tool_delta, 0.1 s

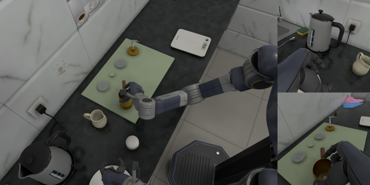R -98 858 475, -62 77 18, 27 0 96, 41, tips 14 8 124, 15 84 125, 6 45 63, -10 43 56, -22 41 51. L -130 831 148, -14 71 69, 98 0 21, 26, tips 15 -19 124, 15 -75 125, 6 -44 74, -10 -40 66, -22 -39 60. Base. Camera 1881, -3 87 49, 100 3 0

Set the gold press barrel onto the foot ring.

R526503498503495487517t501486500i500515500m500499506r500496503l501497503 L500500500500500500501t500500500i500500500m500500500r500500500l501500500 B500500500
